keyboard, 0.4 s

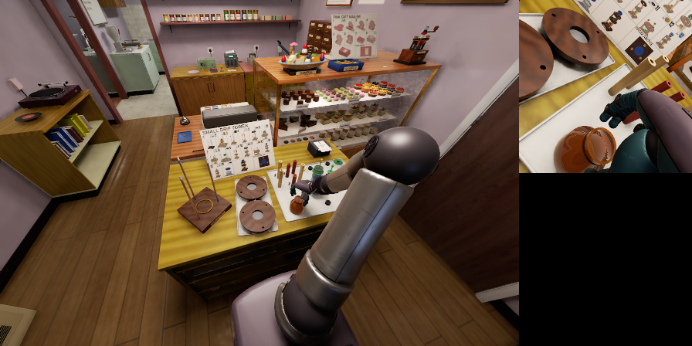R 192 678 517, 0 100 0, -54 0 84, 60, tips 15 9 124, 24 84 125, 6 84 126, -10 40 66, -22 39 60. Base. Camera 774, 0 70 72, 100 0 0

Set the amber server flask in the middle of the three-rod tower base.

> f1 x6 thumb 0 6 0 index 0 -5 0 middle -1 -5 0
